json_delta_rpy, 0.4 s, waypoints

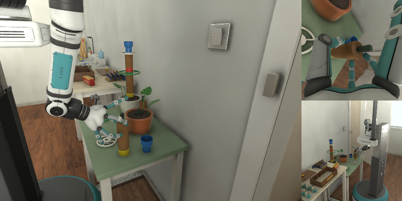R 397 -145 145, 83 12 -54, 14 -99 0, 68, tips 0 -41 147, 113 -36 129, 25 34 147, -25 34 147, -113 -36 129. Camera 289 -809 510, 33 87 -36, 94 -35 1

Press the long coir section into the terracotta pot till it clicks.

{"arm": {"position": {"x": 9.4, "y": 1.5, "z": -11.3}, "rotation": {"roll": -0.1, "pitch": 0.0, "yaw": -0.1}, "grip": 0.22, "thumb": {"thumb_x": 0.0, "thumb_y": 10.0, "thumb_z": 0.1}, "index": {"index_x": 0.0, "index_y": 0.1, "index_z": 0.1}, "middle": {"middle_x": -4.9, "middle_y": -7.4, "middle_z": -0.8}, "ring": {"ring_x": 5.0, "ring_y": -7.4, "ring_z": -0.9}, "little": {"little_x": 0.0, "little_y": 0.1, "little_z": 0.1}}}
